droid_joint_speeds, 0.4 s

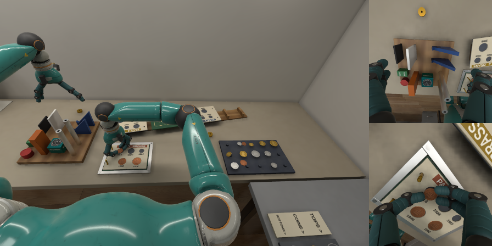R joints 122 25 -78 87 -87 88 -54, 456 101 15, 1 -1 -100, 79 -61 2, 18, tips 0 -19 129, 12 15 130, -12 17 131. L joints 133 72 -87 63 -74 103 -69, 608 351 189, 0 0 -100, 0 -100 0, 126, tips 0 88 137, 12 -87 138, -12 -87 138. Torso joints 354. Base. Camera -30 -130 651, 72 -8 -68, -6 -100 6

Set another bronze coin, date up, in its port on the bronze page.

[-0.01, -0.01, -0.01, 0.00, -0.01, -0.01, 0.00, 0.87, 0.000, -0.009, 0.005, 0.000, 0.004, 0.002, 0.000, 0.008, 0.003, 0.00, 0.00, 0.00, 0.00, 0.00, 0.00, 0.00, 0.00, 0.000, 0.000, 0.000, 0.000, 0.000, 0.000, 0.000, 0.000, 0.000, 0.000, 0.000, 0.000, 0.000]
